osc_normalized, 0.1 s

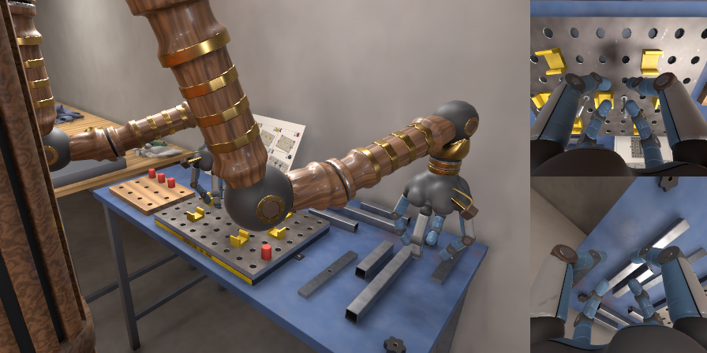R 574 -488 1005, 0 0 -100, 0 100 0, 59, tips 0 -40 179, 39 0 179, 0 40 179, -40 0 179. L 463 87 966, 0 -1 -100, -71 71 -1, 42, tips 0 31 179, 31 0 179, 0 -31 179, -31 0 179. Base. Camera -163 -663 1454, 69 61 -39, 67 -74 1

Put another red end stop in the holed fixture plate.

[0.000, 0.000, 0.000, 0.000, 0.000, 0.000, 0.39, 0.000, 0.000, 0.000, 0.000, 0.000, 0.000, 0.000, 0.000, 0.000, 0.000, 0.000, 0.000, 0.024, 0.151, 0.001, 0.000, 0.000, 0.000, 0.57, 0.000, 0.000, 0.000, 0.000, 0.000, 0.000, 0.000, 0.000, 0.000, 0.000, 0.000, 0.000, 0.000, 0.000, 0.000]
